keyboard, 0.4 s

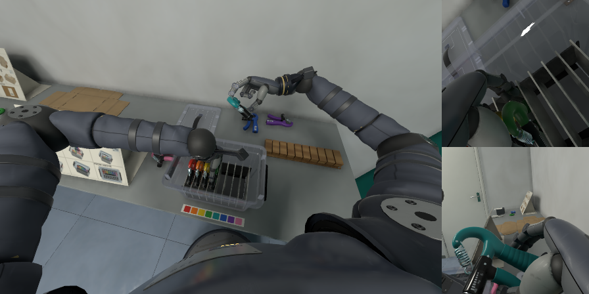R 61 314 410, -68 56 -46, -72 -42 55, 50, tips 15 13 124, 23 78 125, 7 79 125, -10 43 56, -22 42 51. L -22 493 257, -6 96 -26, -22 -27 -94, 76, tips 15 -1 124, 24 -92 126, 6 -93 126, -10 -42 60, -22 -41 55. Base. Camera 621, 0 81 59, 100 0 0

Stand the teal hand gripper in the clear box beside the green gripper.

R> x15 L> a1 r26 x1 middle 1 1 0 ring 0 -1 4 little 1 1 3
